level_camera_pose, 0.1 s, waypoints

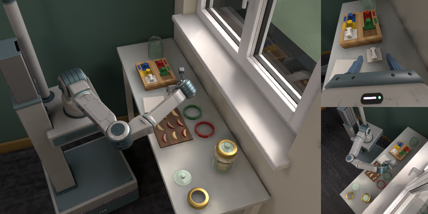R 70 1015 1130, -17 66 73, 98 2 22, 70. Base. Camera 1079, 0 71 70, 100 1 0
R518754532483566573598502522070 B500500500

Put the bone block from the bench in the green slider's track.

R515744536510573567597507478070 B501500500
